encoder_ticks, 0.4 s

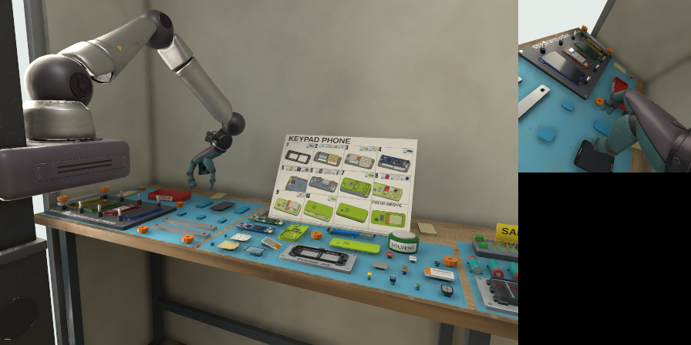R joints -6 60 -25 84 -115 -69 38, 551 18 895, 0 0 -100, -1 100 0, 54, tips 15 12 124, 24 81 125, 6 82 125, -10 40 66, -22 39 60. Torso joints 766. Base. Camera -368 -639 1130, 89 43 -17, 44 -90 2
1981,2731,1761,3000,742,1258,2486,54,15,12,124,24,81,125,6,82,125,-10,40,66,-22,39,60,766,0,0,2048

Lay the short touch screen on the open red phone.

2051,2845,1752,2794,728,1191,2539,55,15,12,124,24,81,125,6,82,125,-10,40,66,-21,39,60,766,0,0,2048
